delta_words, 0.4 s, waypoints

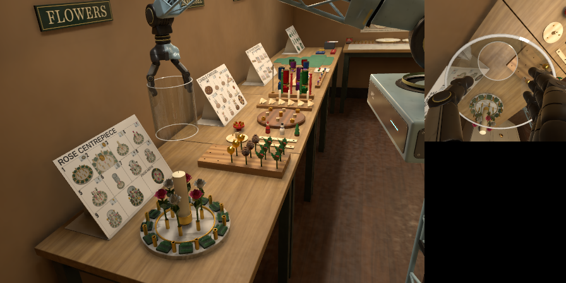R -200 338 1302, -1 100 0, 96 0 27, 120, tips 0 -60 180, 30 78 180, 0 83 178, -30 78 180. Camera 692, -3 41 91, 100 7 0

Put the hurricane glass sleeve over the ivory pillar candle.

R right 26 up 36 near 71 cw 2 open 32t500446480i500543477m500501500r500543478
